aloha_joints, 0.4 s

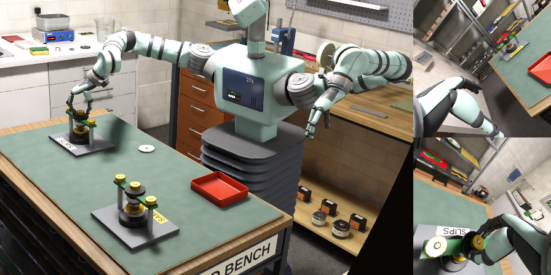R joints 91 75 -76 100 99 -108 130, 563 -345 137, 0 1 -100, 65 -76 -1, 34, tips 13 16 104, 20 63 105, 6 63 106. L joints 71 126 -49 111 134 -74 33, 397 459 282, 0 0 -100, -100 0 0, 81, tips 13 10 103, 18 -89 104, 3 -90 105. Torso joints 240. Camera 1547 996 767, -72 -57 -40, -64 76 7
[1.232, 2.208, -0.850, 1.933, 2.336, -1.288, 0.578, 1.00, 0.013, 0.010, 0.103, 0.018, -0.089, 0.104, 0.003, -0.090, 0.105, 1.584, 1.312, -1.334, 1.746, 1.721, -1.890, 2.271, 0.43, 0.013, 0.016, 0.104, 0.020, 0.063, 0.105, 0.006, 0.063, 0.106, 0.240]

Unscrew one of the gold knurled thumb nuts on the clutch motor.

[1.238, 2.210, -0.855, 1.935, 2.336, -1.287, 0.577, 1.00, 0.013, 0.010, 0.103, 0.018, -0.089, 0.104, 0.003, -0.090, 0.105, 1.804, 1.109, -1.629, 1.474, 2.159, -2.250, 2.987, 0.27, 0.013, 0.023, 0.104, 0.020, 0.056, 0.105, 0.006, 0.056, 0.105, 0.240]
